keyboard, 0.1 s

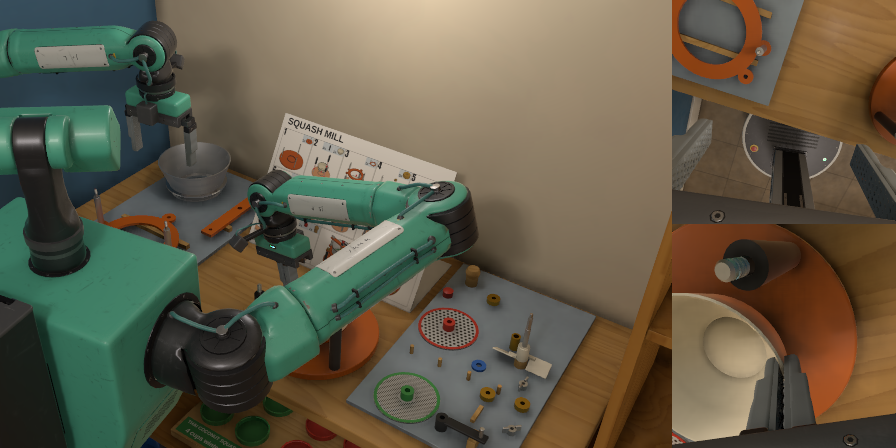R -59 1029 1209, 17 97 -15, -72 23 66, 2. L -301 780 1304, 0 100 0, 91 0 -42, 110. Base. Camera 1108, 2 58 81, 100 -3 0

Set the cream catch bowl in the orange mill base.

R> x2
